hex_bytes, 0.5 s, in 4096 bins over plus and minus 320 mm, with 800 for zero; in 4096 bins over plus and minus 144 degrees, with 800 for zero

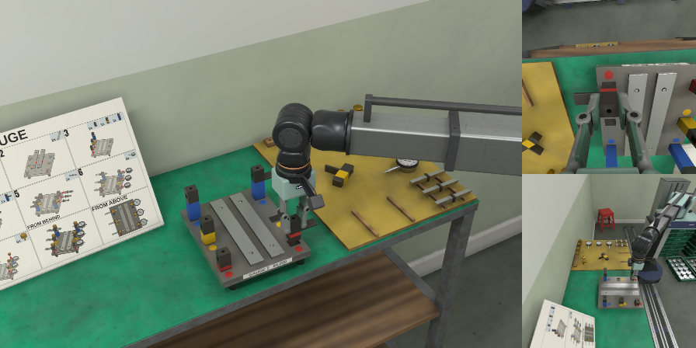R 44 827 935, 0 100 0, -90 0 -44, 24. Base. Camera 926, -2 60 80, 100 3 0

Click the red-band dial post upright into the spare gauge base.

7FF7FD81A802801801FFF800800800
